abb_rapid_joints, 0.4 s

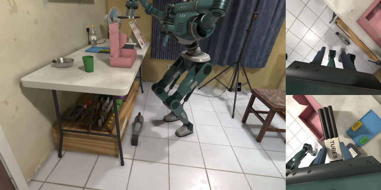R joints 135 74 -100 111 110 -93 9, 409 -317 1074, 33 20 -92, 52 -86 0, 43. L joints 131 57 -114 136 101 -79 74, 344 199 939, 21 -1 -98, 0 -100 1, 50. Torso joints 281. Base. Camera 902 1215 1153, -35 -81 -47, -93 37 4
T_ROB_R: MoveAbsJ [134.5,73.8,-100.1,110.6,110.3,-93.3,9.1], vmax, fine, tool0;
T_ROB_R: g_MoveTo 43.3;
T_ROB_L: MoveAbsJ [131.1,57.2,-114.1,135.8,101.4,-79.3,74.5], vmax, fine, tool0;
T_ROB_L: g_MoveTo 50.4;
Set_torso [280.8];
Set_base [0.0,0.0,0.0];

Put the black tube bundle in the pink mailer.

T_ROB_R: MoveAbsJ [130.5,85.2,-98.7,128.7,113.3,-89.5,1.1], vmax, fine, tool0;
T_ROB_R: g_MoveTo 33.8;
